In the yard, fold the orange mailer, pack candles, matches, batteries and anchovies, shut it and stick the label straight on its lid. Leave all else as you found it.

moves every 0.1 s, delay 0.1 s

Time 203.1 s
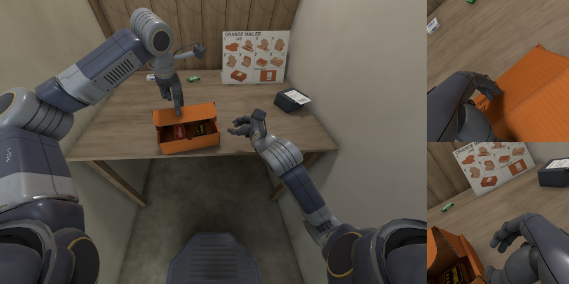C550 R521593348432553550559500581027t515525624i524568625m506568625r490541565l478540558e585623269 L471579358505595470515469406072t515497624i524409626m506410625r490460566l479461560e410548307 E500550

hold
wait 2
R500500499
R499501499
hold
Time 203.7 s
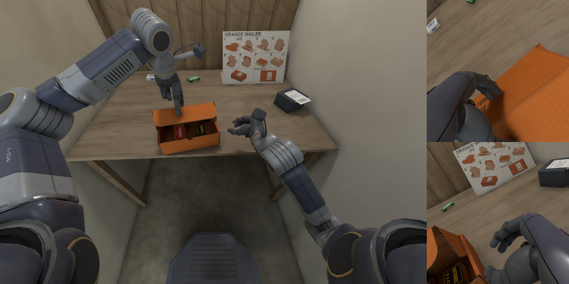C550 R521593348432553550559500581027t515525624i524568625m506568625r490541566l479539559e585623269 L471579358505595470515469406072t515497624i524409626m506410625r490460566l479461560e411548307 E500550

hold
hold
Re494503498
R500499499e482510494
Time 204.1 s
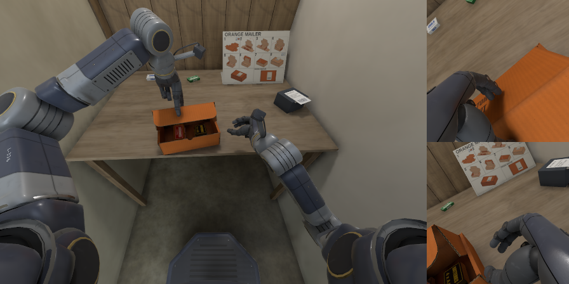C550 R521593348432553550559500581027t515525624i524568625m506568625r490541566l479539559e584623268 L471579358505595470515469406072t515497624i524409626m506410625r490460566l479461560e410548307 E500550

Re474514492
Re473513492
Re475510492
Re476508492
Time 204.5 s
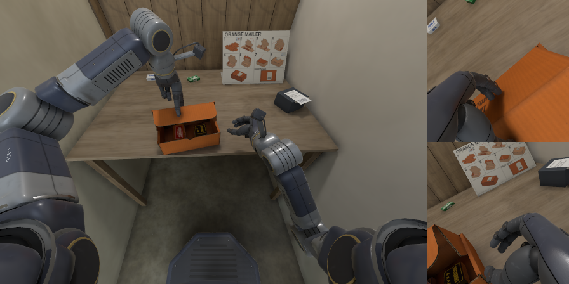C550 R521593348432553550559500581027t515525624i524568625m506568625r490541566l479539559e573629265 L471579358505595470515469406072t515497624i524409626m506410625r490460566l479461560e411548307 E500550

Re478507493
Re480506494
Re485504495
hold
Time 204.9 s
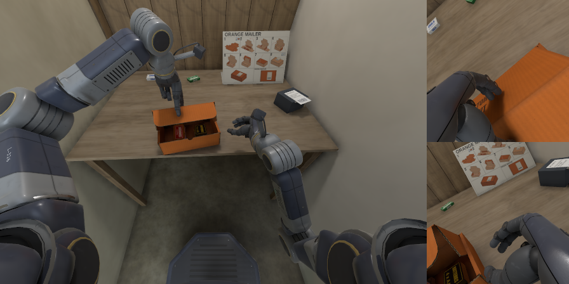C550 R521593348432553550559500581027t515525624i524568625m506568625r490541566l479539559e565631262 L471579358505595470515469406072t515497624i524409626m506410625r490460566l479461560e411548307 E500550

hold
hold
R510492510 L501502494507497501500i500507500m500508500
R520484522500500499500 L503505490513495502500i500511500m500512500
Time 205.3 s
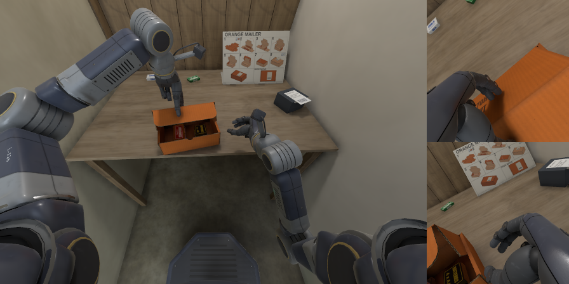C550 R524591351432553550559500581027t515525624i524568625m506568625r490541566l479539559e566631264 L471580357505597477518476405068t515497624i524413626m506414625r490460566l479461560e410548306 E500550

R527479528502499493500 L503507489516495504500i500511500m500512500
R533479529505497486500 L503509490517496504500t500494501i499500500m500501500
R540484523507496479500 L504511490519498504500t501491500i499498500m500499499r500500499l500500498
R544490515508495474500 L503513489520500505500t502488500i499500500m500501499r500500498
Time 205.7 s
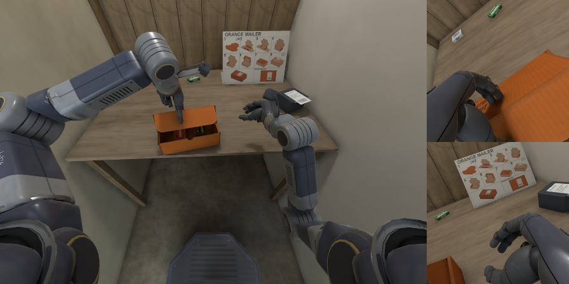C550 R537585361441563551554484582027t515525624i524568625m506568625r490541566l479539559e574624276 L472583354500600500524500403061t514494625i523417626m506418625r490460566l479461559e405549303 E500550

R545495509509495471500 L502514491520500505500t501492500e495500496
R543498505509495469500 L502514493519500505500t501494500i500504500m500505500r500500498l500499499
R541500504509494469500 L501512495517500504500t501494500i500505500m500505500l500499499
R540500504509494469500e518500484 L501510497515500503500m500505500
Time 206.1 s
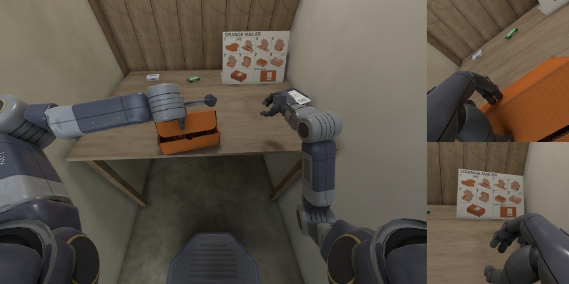C550 R559584365472577557529450582027t515525624i524568625m506568625r490541566l479539559e582622273 L473589352493595530522531408051t514487624i523421626m506422625r490460563l479460557e404549303 E500550

R540500503510494470500e516501481 L500510498512500503500t501494500i500504500m500505500
R540501503509494470500e514501481 L501510497509500503500t501493499i500504499
R542502503509494469500e513501480 L501510496508500502500t502493499m500504499
R544501504509494469500e513500479 L501510496507500502500t502492499i500503499m500505499
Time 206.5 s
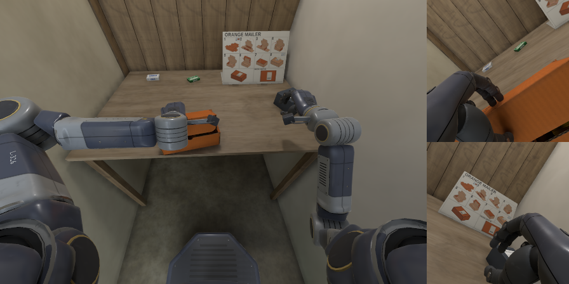C550 R576584367498576565499434576027t515525624i524568625m506568625r490541566l479539559e589622265 L473592351490590542521543412047t514486624i523423625m506423625r490460563l479460557e405551304 E500550

R547502504509495471500e514498480 L501511496507499502500
R549502504508495475500 L501511496507499502500t501493500r500499499l500500499
R551502504505497482500 L501511496506500502500
R551500505503498489500 L501510497506500501500
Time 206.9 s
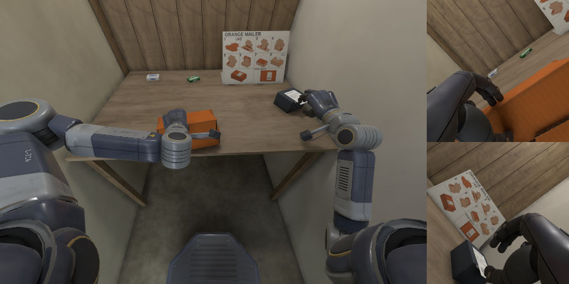C550 R598585369519565574470433567027t515525624i524568625m506568625r490541566l479539559e596620257 L473596350488585552519553418046t514485624i523424625m506423625r490459562l478460556e408553306 E500550

R545500505502499495500 L500507498r500500499
R538500503 L500503499501500501500l501500499
R522499501 Lt501495499
Lr500500499
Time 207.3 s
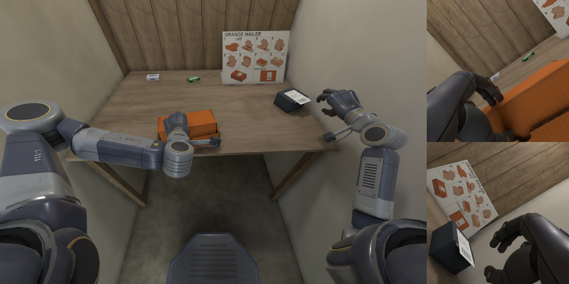C550 R614585371521563575466433566027t515525624i524568625m506568625r490541566l479539559e602616256 L473597349487583555519556420046t514484624i523424625m506423625r490459561l479460555e409554307 E500550

hold
Lr500499499l500499499
hold
hold
R498500500
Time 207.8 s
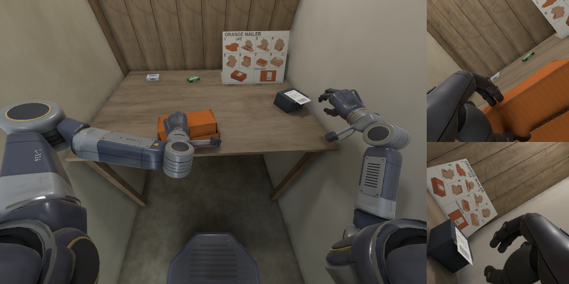C550 R614585371521563575466433566027t515525624i524568625m506568625r490541566l479539559e602616256 L473597349487583555519556420046t514485624i523424625m506423625r490458560l479459554e409554307 E500550

hold
hold
hold
L500499497492500498500t501497500i500501500m500503500e497495497
L500497495485499497500t500501500i500501500m500501500
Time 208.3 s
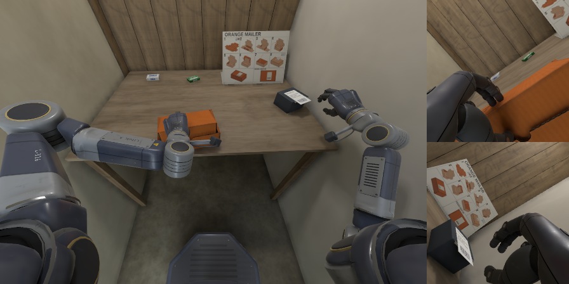C550 R614585371521563575466433566027t515525624i524568625m506568625r490541566l479539559e601616256 L473597349488585551520552417045t514484624i523424625m506423625r490458560l479459554e408553306 E500550

L500497495483500496500t500502500i500498500m500499500
L500500495484500496500t500505500i500497500m500498499
L500503495486500497500t500505500i500496500m500497499
R499499499 L500506496487500497500t500505500i500495500m500496499r500501501l500501501
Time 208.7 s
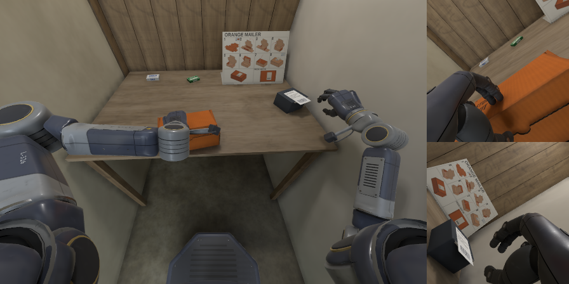C550 R614586371521563575466433566027t515525624i524568625m506568625r490541566l479539559e601617256 L474598346493595530522531408054t514487624i523420625m507417625r490458560l479459554e405554304 E500550

L500509496487500497500i500495500m500498500r500500502l500501503
L500511496487500497500t501502500i500496500r499500503l500502503
L500511497489500497500m500500501r499500503l501501503e497504498
L500510498492500498500i501500500l500500502
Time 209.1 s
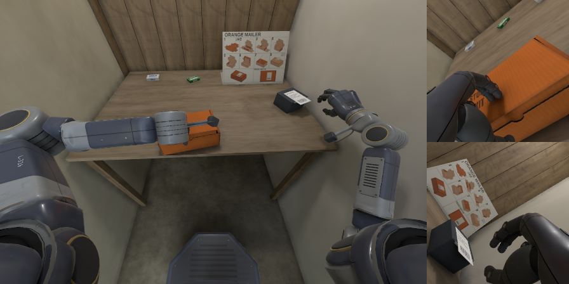C550 R614585371521563575466433566027t515525624i524568625m506568625r490541566l479539559e601616256 L474602344497599512523513404062t515491624i523415625m507413625r490459563l479461558e404556303 E500550

L500506498496500499500m500503500r500500502
Ll500500501
L499500502m500505500r500501501
L498500506r500501501
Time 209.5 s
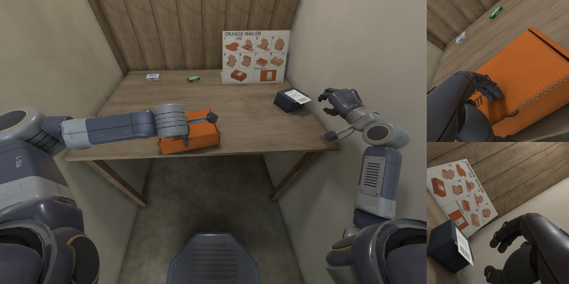C550 R614584371521563575466433566027t515525624i524568625m506568625r490541566l479539559e602616257 L475602344498600509523509403062t515491624i524415625m506413625r490459565l478461559e404556303 E500550

L498499513m500504500
L498499518m500501501
L499499517
L499497513m500498501
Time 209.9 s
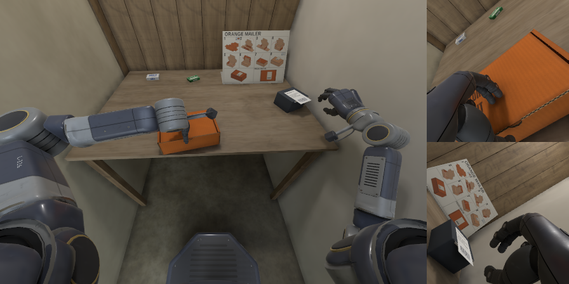C550 R614585371521563575466433566027t515525624i524568625m506568625r490541566l479539559e602616257 L474602351498600508523509403059t515491624i524415625m506419625r490460566l478461559e404557304 E500550

L497486508m500497501
L494474504t500498501m500497500e497486497
L488474501501503499500e489487490
L481479502502507498500e478496481
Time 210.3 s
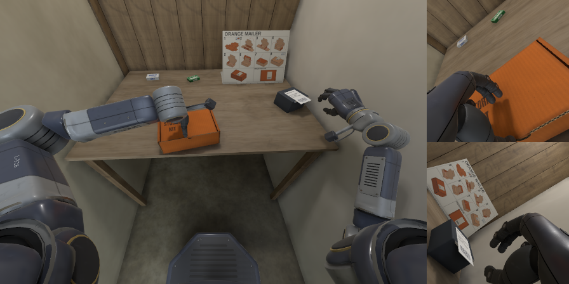C550 R614585371521563575466433566027t515525624i524568625m506568625r490541566l479539559e601616256 L471594354498600509522509403060t515491625i524415625m506416626r490460566l478461559e402553302 E500550

L471484504504514496500e464509466
L462487505505520494500e456518451
L455491506505524493500e455520440
L453493507505526492500e464526439
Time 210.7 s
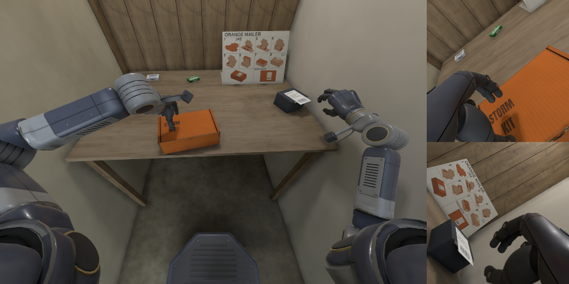C550 R614585371521563575466433566027t515525624i524568625m506568625r490541566l479539559e602616256 L457589356509599514495514401060t515491625i524415625m506415626r490460566l478461559e385559282 E500550

L454494509505526491500
L455497511505525491500
L456500512504525491500
L458500511503525492500
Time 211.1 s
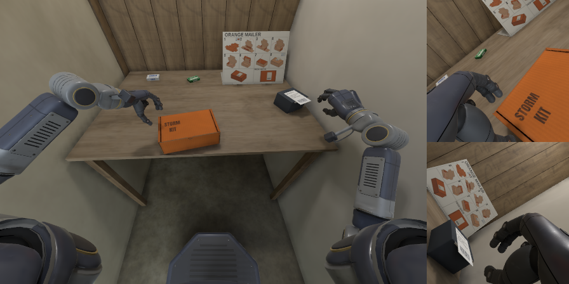C550 R614585372521563575466433566027t515525624i524568625m506568625r490541566l479539559e602616257 L440587361526596514466522409060t515491625i524415625m506415626r490460566l478461559e380574267 E500550

L473500506503518495500
L491499501502508498500
hold
hold
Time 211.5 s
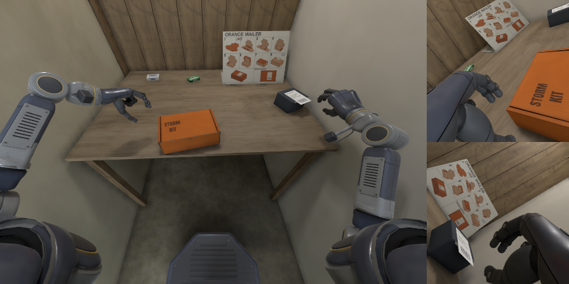C550 R614585371521563575466433566027t515525624i524568625m506568625r490541566l479539559e602616256 L431587363535593510450528418060t515491625i524415625m506415626r490460566l478461559e382578269 E500550

hold
hold
R502509512503500501500 L500500499t500497500i499506501m500505500
R504519524505500503500
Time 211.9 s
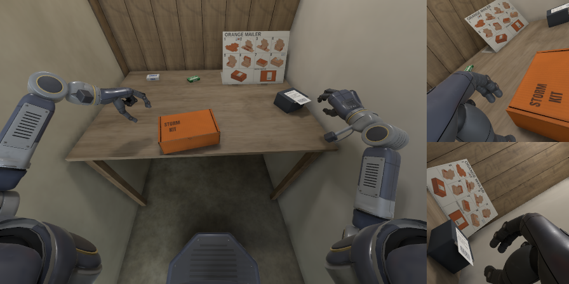C550 R614586374521562576467432565027t515525624i524568625m506568625r490541566l479539559e601617257 L431587363535593510450528418059t515490625i524416625m506416626r490460566l478461559e382578269 E500550

R504524531508500504500e494503510 Li500505500m500505499
R504524533510500505500 Lt500497500i500505500m500506500
R505526534510501505500 Lt500497500i500505500m500505500
R505525534509501504500 Lt500497500i500505500m500505500
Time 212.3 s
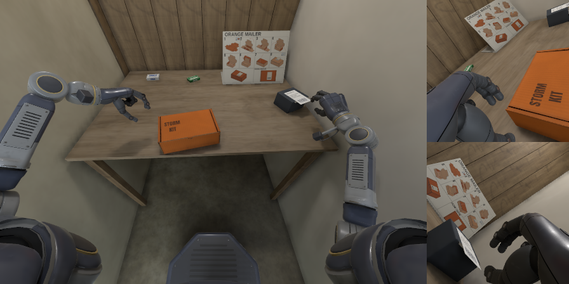C550 R616597388517553583472422556027t515525624i524568625m506568625r490541566l479539559e597618263 L431587363534593510450528418047t515486625i524424626m506424625r490460566l478461559e381578269 E500550

R504521535506501502500 Lt500496500i500506500m500505500
R504515536503501501500 Lt500495500i500506500m500505500
R502506533 Lt500495500i500506500m500505500
R500500526 Lt500494500i500506500m500505500
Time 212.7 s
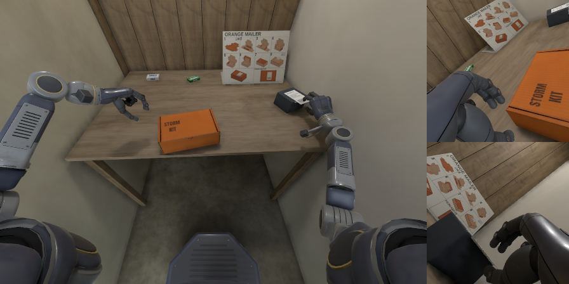C550 R618604404516549586475418552027t515525624i524568625m506568625r490541566l479539559e592615276 L431587363534593510450527418036t515481625i524431626m506430625r490460566l478461559e381578269 E500550

R500498513 Lt500494500i500506500m500505500
R500498503 Lt500494500i500506500m500505500
Lt500493500i500506500m500505500
Lt500493500i500506500m500505500
